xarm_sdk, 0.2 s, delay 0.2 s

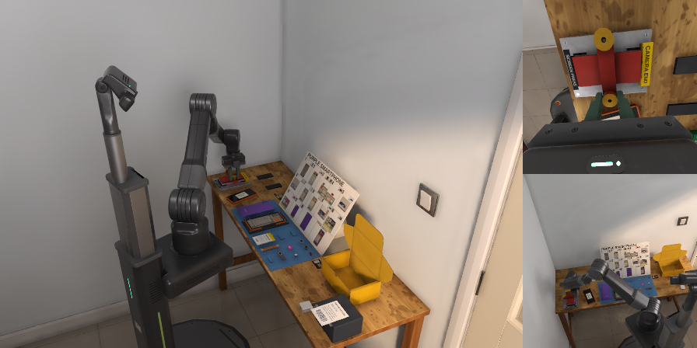R 550 362 61, 0 0 -100, 95 -31 0, 26. Base. Camera -642 -1240 1195, 57 66 -49, 75 -66 -1
arm.set_servo_cartesian([550.2, 362.2, 60.9, -179.8, 0.0, 71.8])
arm.set_gripper_position(199)
base.move(0.0, 0.0, 0.0)

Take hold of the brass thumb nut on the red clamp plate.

arm.set_servo_cartesian([550.4, 362.6, 61.0, -180.0, 0.0, 89.8])
arm.set_gripper_position(315)
